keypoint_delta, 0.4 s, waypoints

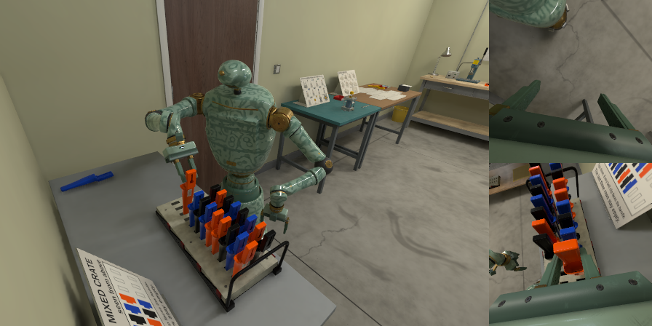R -170 495 748, 39 78 -48, -77 -1 -63, 35. L 196 888 922, 0 100 0, 92 0 -39, 110. Base. Camera 1515, 3 49 87, 100 -6 0

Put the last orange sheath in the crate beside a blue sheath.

R508520489495501499503502505 L500500500 B500500500
